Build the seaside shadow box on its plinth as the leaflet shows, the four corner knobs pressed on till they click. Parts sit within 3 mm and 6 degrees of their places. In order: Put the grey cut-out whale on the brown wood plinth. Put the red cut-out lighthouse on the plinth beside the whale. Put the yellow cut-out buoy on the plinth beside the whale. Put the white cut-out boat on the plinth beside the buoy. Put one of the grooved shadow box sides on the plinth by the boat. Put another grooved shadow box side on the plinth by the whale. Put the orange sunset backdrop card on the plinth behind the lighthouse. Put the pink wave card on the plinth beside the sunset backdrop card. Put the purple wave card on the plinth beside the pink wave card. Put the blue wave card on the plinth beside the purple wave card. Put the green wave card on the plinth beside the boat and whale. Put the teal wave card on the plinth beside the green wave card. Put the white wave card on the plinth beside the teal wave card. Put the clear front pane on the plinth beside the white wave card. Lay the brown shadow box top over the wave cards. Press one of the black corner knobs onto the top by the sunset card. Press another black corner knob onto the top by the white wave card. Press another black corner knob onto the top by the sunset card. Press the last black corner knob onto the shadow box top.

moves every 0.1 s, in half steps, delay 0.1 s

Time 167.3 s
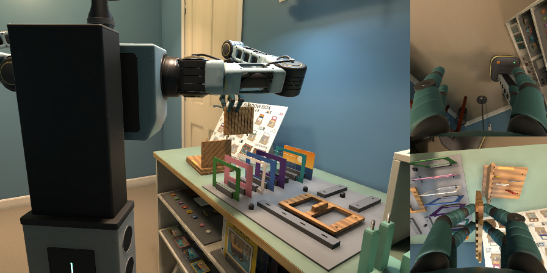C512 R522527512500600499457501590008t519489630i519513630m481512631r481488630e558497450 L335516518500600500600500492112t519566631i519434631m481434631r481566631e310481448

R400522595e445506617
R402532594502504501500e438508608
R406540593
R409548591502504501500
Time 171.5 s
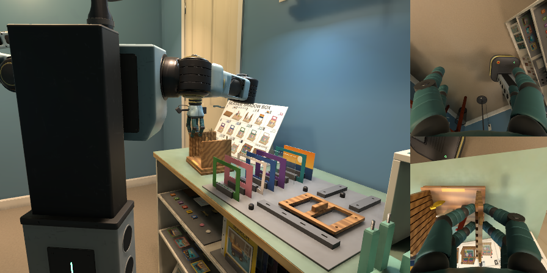C512 R490560545501600501461500592008t519489631i519513630m481512631r481488631e534508483 L335516518500600500600500492112t519566631i519434631m481434631r481566631e310481448

R501506498
R501506498
hold
hold
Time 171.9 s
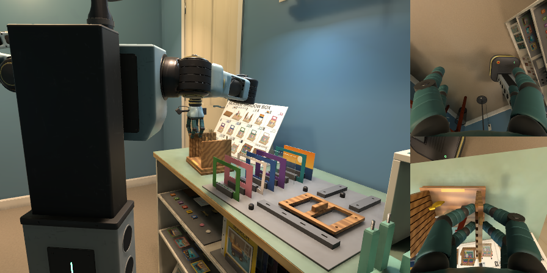C512 R490562545501600500461500592008t519489631i519513630m481512631r481488631e534508483 L335516518500600500600500492112t519566631i519434631m481434631r481566631e310481448

hold
Rt500507498i500488495m500488495r500512495
Rt500502499i500496498m500496498r500504498
Rt500499500i500501500m500501500r500499500
Rt500497500i500503500m500503500r500497500
Rt500495500i500505500m500505500r500495500
Rt500493500i500506500m500506500r500494500
Rt500495500i500504500m500504500r500496500
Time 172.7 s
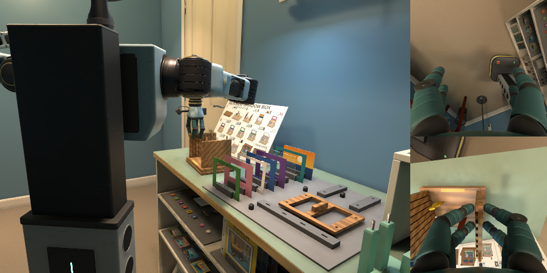C512 R490562545501600501461500592018t519483631i519518631m481517631r481483631e534508482 L335516518500600500600500492112t519566631i519434631m481434631r481566631e310481448

Ri500501500
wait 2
R501496498t500503499i500498500m500496499r500503499
R501490498t500506498i500493498m500491497r500508497
R503472497t500502500i500498500m500497500r500502500
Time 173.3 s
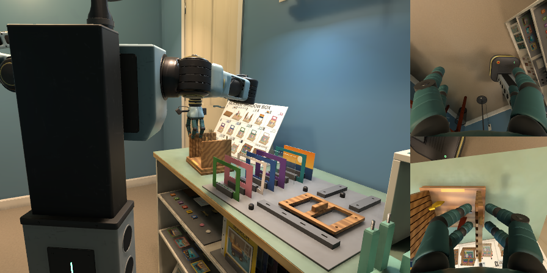C512 R490561545501600501461500592018t519483630i519517630m481516630r481484630e534508483 L335516518500600500600500492112t519566631i519434631m481434631r481566631e310481448

R505454495t500499501i500501501m500502501r500498501
R511432493500504502500t500497501
R520420491500508502500
R540426486500516500500
